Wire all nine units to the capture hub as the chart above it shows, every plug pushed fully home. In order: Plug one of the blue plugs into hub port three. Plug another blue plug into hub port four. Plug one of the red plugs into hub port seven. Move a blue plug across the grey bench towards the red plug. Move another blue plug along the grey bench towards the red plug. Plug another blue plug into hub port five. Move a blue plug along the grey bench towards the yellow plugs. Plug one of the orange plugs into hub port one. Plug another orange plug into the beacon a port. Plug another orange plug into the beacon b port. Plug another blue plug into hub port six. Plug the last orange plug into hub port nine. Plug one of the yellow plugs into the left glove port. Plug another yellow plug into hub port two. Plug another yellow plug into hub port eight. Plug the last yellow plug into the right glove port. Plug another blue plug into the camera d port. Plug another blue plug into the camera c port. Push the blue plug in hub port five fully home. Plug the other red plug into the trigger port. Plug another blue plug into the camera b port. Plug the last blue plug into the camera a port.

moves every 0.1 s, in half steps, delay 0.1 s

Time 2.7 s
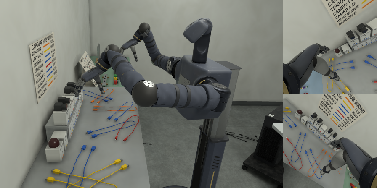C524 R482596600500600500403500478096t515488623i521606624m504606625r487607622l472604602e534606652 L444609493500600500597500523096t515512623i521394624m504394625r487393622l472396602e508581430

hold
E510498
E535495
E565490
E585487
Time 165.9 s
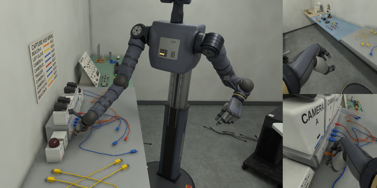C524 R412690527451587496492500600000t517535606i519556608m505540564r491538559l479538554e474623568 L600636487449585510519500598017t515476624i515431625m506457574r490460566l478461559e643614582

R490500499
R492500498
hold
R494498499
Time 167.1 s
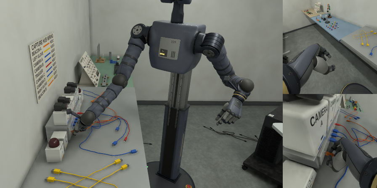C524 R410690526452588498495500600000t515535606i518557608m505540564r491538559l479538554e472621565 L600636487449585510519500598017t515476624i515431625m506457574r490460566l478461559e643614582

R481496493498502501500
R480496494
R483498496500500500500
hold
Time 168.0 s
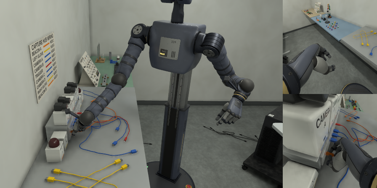C524 R409690526452588497495500600000t515535606i518557608m505540564r491538559l479538554e471620565 L600636487449585510519500598017t515476624i515431625m506457574r490460566l478461559e643614582

R500500500t500498500i500503500
R503492501502498499500t500496500i500503499
R506484501t500493500i499508499m500501503r500500502l500500501
R513472501t501494500m501501505l500500502
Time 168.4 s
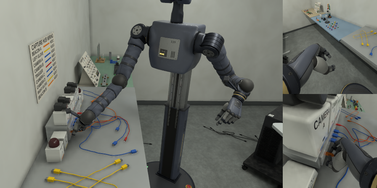C524 R409689526452588497493500600003t516532606i518560608m505540564r491538559l479538554e472622567 L600636487449585510519500598017t515476624i515431625m506457574r490460566l478461559e643614582

R523460502t501497500i499505500m501501506r500501504
R539454505t501500500i500501500m501501505l500500502
R548456504t501501500m500502505l500500502
R533472503r500500502
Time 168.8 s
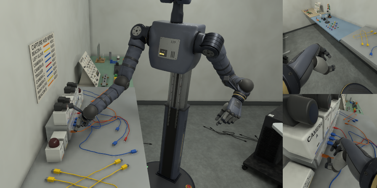C524 R415680527452588496493500600012t516527607i517567608m506541570r491538563l479538556e476626572 L600636487449585510519500598017t515476624i515431625m506457574r490460566l478461559e643614582

Rr500501501l500500502
Rm500501501r500501501
Rr499501501
Rl500501501
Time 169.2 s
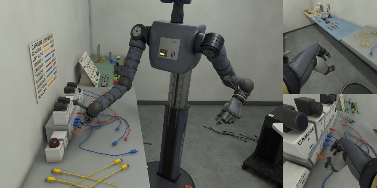C524 R419677527452588497493500600012t517528606i517566608m506543574r491539564l479538559e479628574 L600636487449585510519500598017t515476624i515431625m506457574r490460566l478461559e643614582

Rr500501501
Rr500501501 E491500
E468500
E440500
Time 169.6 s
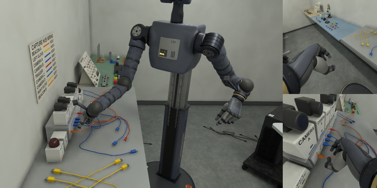C524 R419677527452588497493500600012t517528606i517566608m506543574r490540565l478539560e479628573 L600636487449585510519500598017t515476624i515431625m506457574r490460566l478461559e643614582

E422500
E426500
E450500
hold
